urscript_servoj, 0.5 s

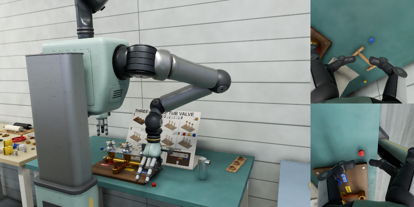R joints 75 42 -127 141 -65 -39 3, 190 -201 54, -8 0 -100, -100 0 8, 30, tips 0 -25 129, 23 103 129, 0 23 131, -23 103 129. L joints 98 51 -122 105 -63 2 1, 470 294 120, -6 -5 -100, 78 62 -8, 29, tips 0 25 129, 23 -102 130, 0 -22 130, -23 -102 129. Torso joints 827. Base. Camera -732 -697 545, 88 45 -17, 45 -89 -4
servoj([1.3007, 0.7325, -2.2171, 2.4547, -1.1384, -0.6736, 0.0516]) # right
rq_move(194) # right
set_thumb([0.000, -0.025, 0.129]) # right
set_index([0.023, 0.103, 0.129]) # right
set_middle([0.000, 0.023, 0.131]) # right
set_ring([-0.023, 0.103, 0.129]) # right
servoj([1.7028, 0.8970, -2.1291, 1.8406, -1.1034, 0.0399, 0.0123]) # left
rq_move(195) # left
set_thumb([0.000, 0.025, 0.129]) # left
set_index([0.023, -0.102, 0.130]) # left
set_middle([0.000, -0.022, 0.130]) # left
set_ring([-0.023, -0.102, 0.129]) # left
set_torso([0.827])
set_base([0.000, 0.000, 0.0000])

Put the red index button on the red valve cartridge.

servoj([1.3014, 0.7322, -2.2170, 2.4576, -1.1394, -0.6744, 0.0552]) # right
set_middle([0.000, 0.023, 0.130]) # right
servoj([1.5730, 0.8656, -2.1599, 1.6566, -0.9893, 0.0251, -0.1450]) # left
set_thumb([0.000, 0.025, 0.128]) # left
set_index([0.023, -0.102, 0.129]) # left
